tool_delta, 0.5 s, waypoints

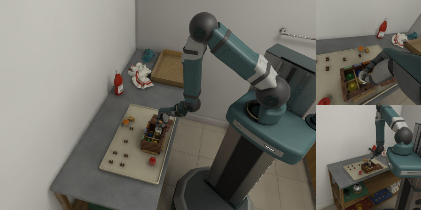R 62 902 758, -33 88 -33, -49 13 86, 1, tips 15 34 124, 16 55 125, 6 45 63. Base. Camera 1047, 4 70 71, 100 -6 0

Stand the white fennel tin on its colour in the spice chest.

R496499502500500500499t501511497i502489496m500500500 B500500500
